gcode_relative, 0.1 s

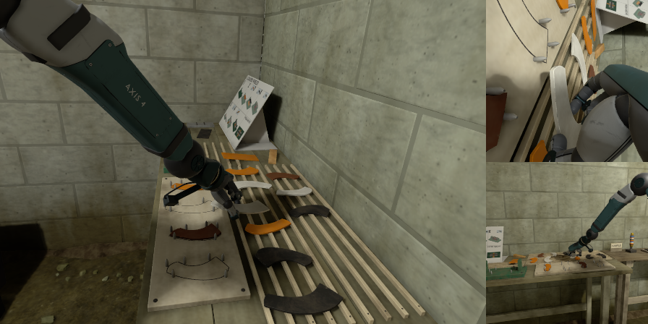R 478 -529 44, -12 -55 -82, 97 -24 2, 19, tips 18 23 107, 17 69 109, 6 45 63. Base. Camera -124 -395 425, 90 -20 -38, -20 -98 5

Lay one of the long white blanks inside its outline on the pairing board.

G91 G1 X13.4 Y21.7 Z0.9 A-0.2 B-0.2 C2.1 S3.9
